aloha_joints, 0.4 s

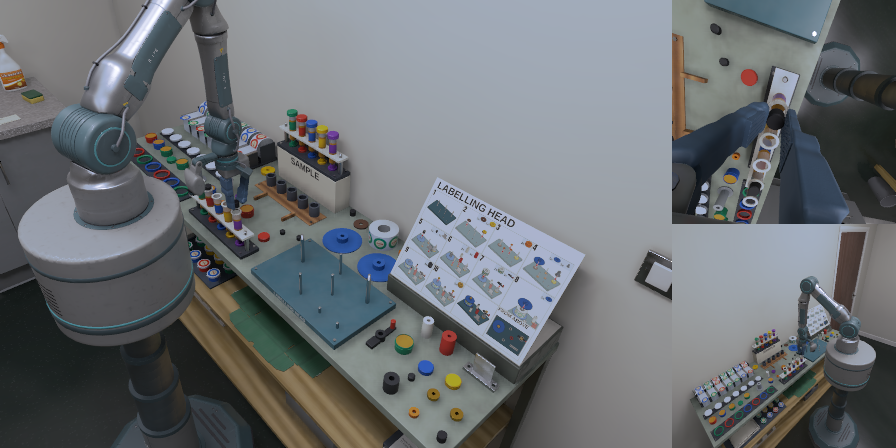R joints -11 45 135 -1 0 -75, 383 67 1033, 0 0 -100, -100 5 0, 20. Torso joints 470. Base. Camera -286 -1028 1902, 57 56 -60, 71 -70 2
[-0.189, 0.779, 2.352, -0.017, 0.007, -1.310, 0.23, 0.470, 0.000, 0.000, 0.000]

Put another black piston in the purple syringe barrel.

[-0.190, 0.834, 2.334, 0.004, -0.032, -1.330, 0.20, 0.470, 0.000, 0.000, 0.000]
